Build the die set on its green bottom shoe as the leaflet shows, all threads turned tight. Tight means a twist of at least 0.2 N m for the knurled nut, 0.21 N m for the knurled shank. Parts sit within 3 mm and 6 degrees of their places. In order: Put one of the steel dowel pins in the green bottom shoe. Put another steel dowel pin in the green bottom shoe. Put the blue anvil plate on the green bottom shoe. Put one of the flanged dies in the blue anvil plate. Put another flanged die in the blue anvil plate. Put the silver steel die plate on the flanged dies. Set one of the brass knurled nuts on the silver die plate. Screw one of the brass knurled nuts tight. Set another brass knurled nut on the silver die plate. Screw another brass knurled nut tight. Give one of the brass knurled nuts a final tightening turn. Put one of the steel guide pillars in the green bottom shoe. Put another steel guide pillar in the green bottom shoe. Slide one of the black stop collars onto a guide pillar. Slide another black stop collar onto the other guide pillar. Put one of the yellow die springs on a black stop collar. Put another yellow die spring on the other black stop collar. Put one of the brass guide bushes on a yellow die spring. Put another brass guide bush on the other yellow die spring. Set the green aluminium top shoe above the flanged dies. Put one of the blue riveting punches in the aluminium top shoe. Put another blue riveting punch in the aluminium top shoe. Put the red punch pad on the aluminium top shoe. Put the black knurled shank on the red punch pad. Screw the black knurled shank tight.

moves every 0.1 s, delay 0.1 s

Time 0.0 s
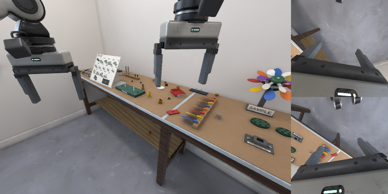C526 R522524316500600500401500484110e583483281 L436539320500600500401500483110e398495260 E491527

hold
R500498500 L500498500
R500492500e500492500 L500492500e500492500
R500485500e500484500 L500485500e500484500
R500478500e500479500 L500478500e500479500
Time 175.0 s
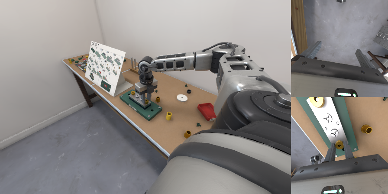C539 R500605365500600500587500549026e566535339 L394534266500600500431500428110e398490195 E454540

R500500499500556500500e499498501
R500500499500556500500
R500500499500556500500
R500500499500557500500
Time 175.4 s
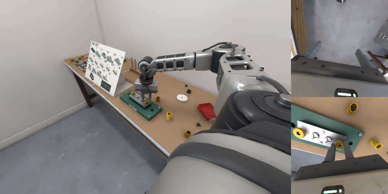C539 R500605365500600500595500468026e566534339 L393534266500600500431500428110e398490195 E454540

R500500499500557500500
R500500499500556501500
R500500499500552501500e501498500
R500500499500533500500
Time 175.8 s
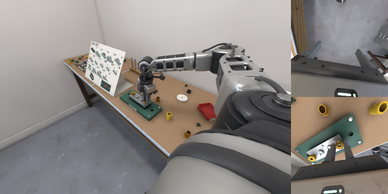C539 R500606365500600500540500408026e566535339 L393533266500600500431500428110e398490195 E454540

R500500499500513500500
hold
hold
R500500499500498500510
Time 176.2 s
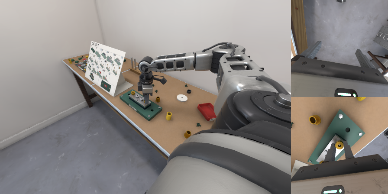C539 R500606365500600500510500401026e566535339 L394534266500600500431500428110e398490195 E454540

R500500499500493500500
R500500500500475500500
R500500501500457500500
R500500500500449500500
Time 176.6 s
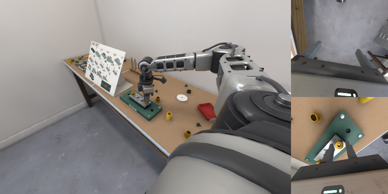C539 R500606365500600500527500404036e566535339 L394534266500600500431500428110e398490195 E454540

R500500500500448500500
R500500500500448500500
R500500500500448500500e499497501
R500500500500448500500
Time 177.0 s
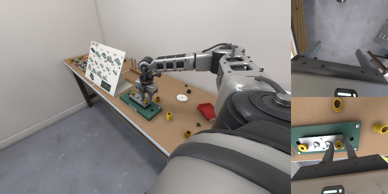C539 R500606365500600500590500457036e566535339 L393534266500600500431500428110e398490195 E454540

R499500500500448500500
R500500500500448500500
R500500500500448500500
R500500500500448500500
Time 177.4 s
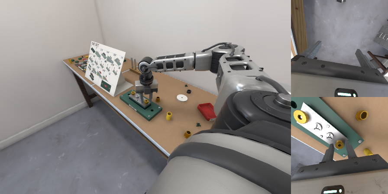C539 R500606365500600500597500523036e565535339 L394534266500600500431500428110e398490195 E454540

R500500500500448500500
R500500500500448500500e500496501
R500500500500448500500
R500499500500448500500
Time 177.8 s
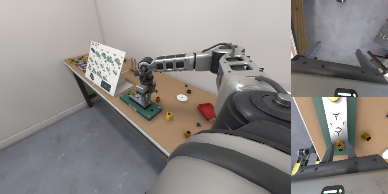C539 R500606365500600500545500589036e565534339 L393534266500600500431500428110e398490195 E454540

R500500500499448500500
R500500500499448500500
R500500500500447500500
R501500500500447500500
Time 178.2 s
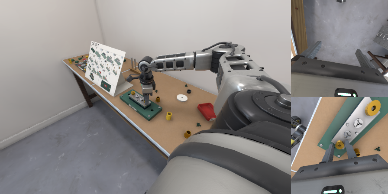C539 R500605365500600500479500598036e565534339 L393533266500600500431500428110e398490195 E454540

R500500500500448500500
R500500500500448500500e501498500
R500500500500448500500
R500500500500448500500
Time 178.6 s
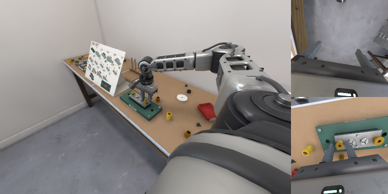C539 R500606365500600500416500555036e566534339 L394533266500600500431500428110e398490195 E454540

R500501500500451500500
R500500500500468500500
R500500500500487500464
R500500500500499500500
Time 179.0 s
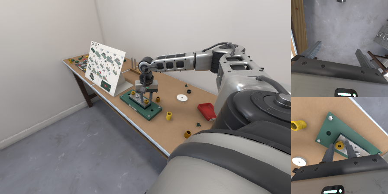C539 R500606365500600500400500492036e566535339 L394534266500600500431500428110e398490195 E454540

R500500500500508500500
R500500500500526500500
R500500500500543500500e499498501
R500500500500551500500
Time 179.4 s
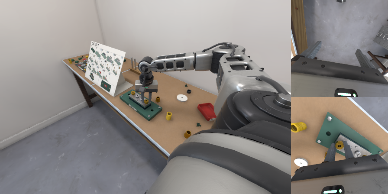C539 R500606365500600500400500507026e566535339 L394534266500600500431500428110e398490195 E454540

R500500500500553500500
R500500500500553500500
R501500500500552500500
R501500500500552500500
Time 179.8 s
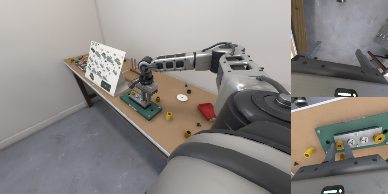C539 R500606365500600500433500575026e565534339 L393533266500600500431500428110e398490195 E454540

R501500500500553500500e500496501
R501500500500553500500
R501500500500553500500
R501500499500553500500
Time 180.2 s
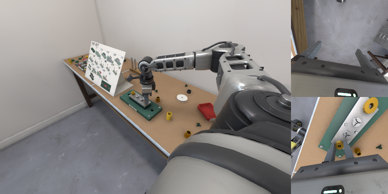C539 R500606365500600500505500600026e565534339 L394533266500600500431500428110e398490195 E454540

R501500499500552500500
R501500499500552500500
R501500499500552500500
R501500499500553499500
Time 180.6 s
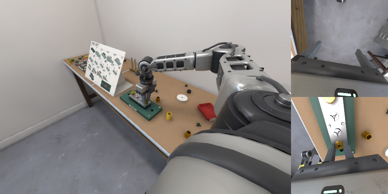C540 R500606365499600500574500568026e566535339 L394533266500600500431500428110e398490195 E454540

R501500499499553500500
R500500498499552500500e499497501
R500500498500549500500
R500500498500531500500
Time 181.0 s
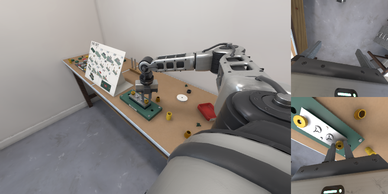C539 R500606365500600500600500496026e566535339 L394534266500600500431500428110e398490195 E454540

R500500498499511500500
hold
hold
R500500499499518500500
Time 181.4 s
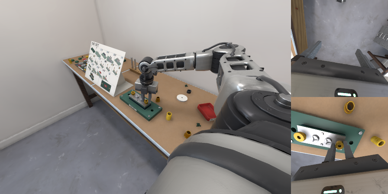C540 R500606365500600501595500469026e566534339 L394534266500600500431500428110e398490195 E454540

R500500499499534500500
R500500499500526500500
hold
hold
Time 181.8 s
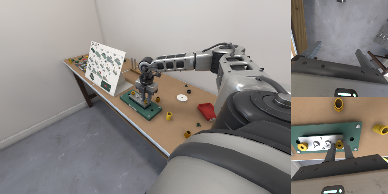C539 R500606365500600500580500440025e566535339 L394534266500600500431500428110e398490195 E454540

hold
R500500500500518500500
R500500500500534500500
R500500499500526500500
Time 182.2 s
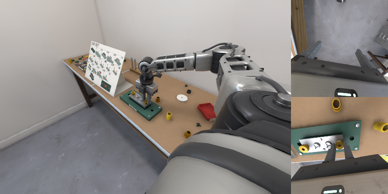C539 R500606365500600500574500432024e566535339 L393534266500600500431500428110e398490195 E454540

hold
hold
hold
R500500500499519500500
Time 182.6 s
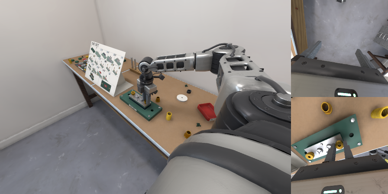C539 R500606365500600501557501418024e566535339 L393534266500600500431500428110e398490195 E454540

R500500500499535500500
R500500500500527500500
hold
hold
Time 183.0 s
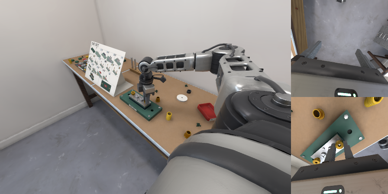C539 R500606365500600500529500404025e566535339 L394534266500600500431500428110e398490195 E454540

hold
R501500500500502500511
hold
hold
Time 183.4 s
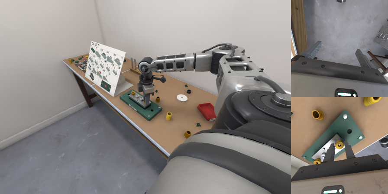C539 R500606365500600500527500404036e566535339 L394534266500600500431500428110e398490195 E454540

hold
R499497500500499500500
R499490500500496500500
R496486503500489500500e497494502
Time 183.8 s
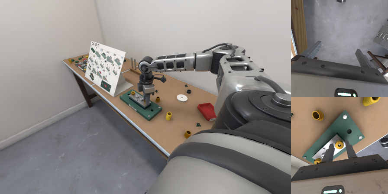C539 R500605365500600500528500404036e566535339 L394534266500600500431500428110e398490195 E454540

R493488507500480500500e492494504
R489491511500471500503
R485493513500466500500
R482494516500463500500
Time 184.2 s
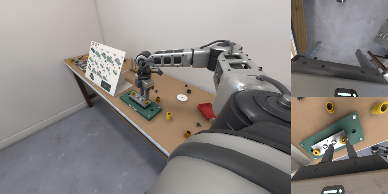C539 R497600369500600500558500419039e563533340 L393534266500600500431500428110e398490195 E454540

R482496516500462499500
R482498517500462500500
R482500517500462500500
R482502517500462500500
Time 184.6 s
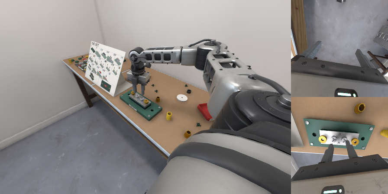C539 R488599377500600499595500469039e551534343 L394533266500600500431500428110e398490195 E454540

R482503516500462500500
R483504515501463500500e477499503
R485505514501465501500
R488504511500470501500
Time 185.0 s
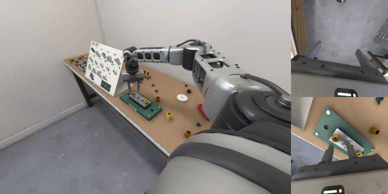C539 R481600382500600500599500516039e543534345 L393533266500600500431500428110e398490195 E454540

R492504507500478500500
R496502503500487500500
R499501501
hold
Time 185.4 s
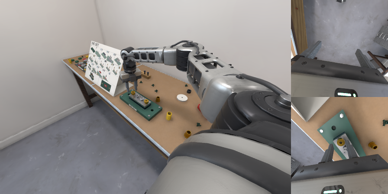C539 R478601385500600499590500543039e537535345 L394533266500600500431500428110e398490195 E454540

R500500500501500500500
hold
hold
R503506501
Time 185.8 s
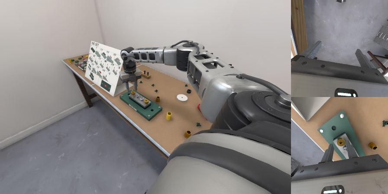C539 R478601385500600500590500543039e537535345 L394533266500600500431500428110e398490195 E454540

R505512501
R504511501
R501506501
hold
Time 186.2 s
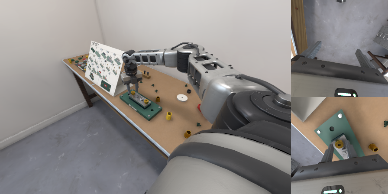C539 R480605385500600500590500543039e538536345 L394533266500600500431500428110e398490195 E454540

R500501500
R500500500500500500461
hold
hold
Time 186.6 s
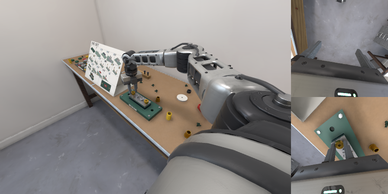C539 R480605385500600500590500543026e538536345 L393533266500600500431500428110e398490195 E454540

hold
hold
R500500500
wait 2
R500500500500517500500
R500500500500534500500
R500500500500540500500
R500500500500538500500
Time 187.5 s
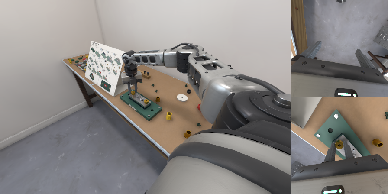C539 R480605385500600500599500514026e538537345 L393533266500600500431500428110e398490195 E454540

R501500500500524500500
R501500500500509500500
hold
hold
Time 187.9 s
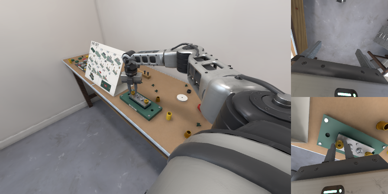C539 R480605385500600500599500486026e538537345 L394533266500600500431500428110e398490195 E454540

R500500500500512500500
R500500500500522500500
R500500500500517500500
hold
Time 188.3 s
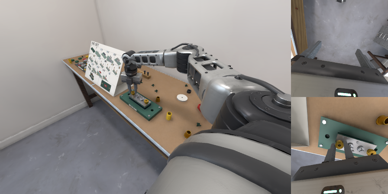C539 R480605385500600500596500471026e538537345 L393533266500600500431500428110e398490195 E454540

hold
R501500500500512500500
R501500500500521500500
R501500500500516500500
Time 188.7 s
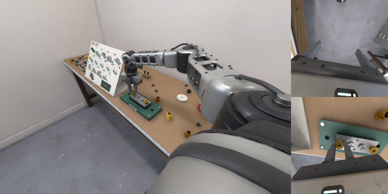C539 R480605385500600500592500460026e538537345 L394533266500600500431500428110e398490195 E454540

hold
hold
R500500500499518499500
R501500500499533499500
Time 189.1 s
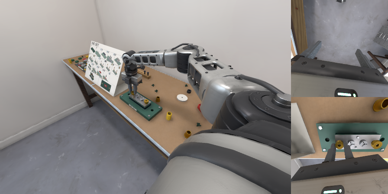C539 R480605385500600500585501447025e538537345 L394533266500600500431500428110e398490195 E454540

R500500500500525500500
hold
R500500500500503500500
hold
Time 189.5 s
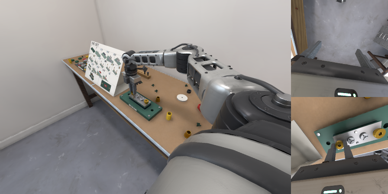C539 R480605385500600500565500424024e538537345 L393533266500600500431500428110e398490195 E454540

R500500500500503500500
R500500500500512500500e500497500
R500500500500521500500
R500500500500516500500
